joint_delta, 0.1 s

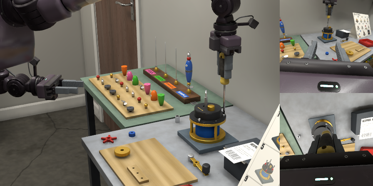R joints 122 54 -140 68 -75 24 -50, 522 -499 231, 0 -1 -100, -51 -86 1, 33. L joints -28 30 -38 121 -13 11 1, 297 -77 159, 50 -87 1, -87 -50 0, 49. Torso joints 780. Base. Camera -629 -1207 693, 69 63 -36, 67 -75 -4

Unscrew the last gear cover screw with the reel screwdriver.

R496501496497506506208467 L501499500500500499500500 B500500500
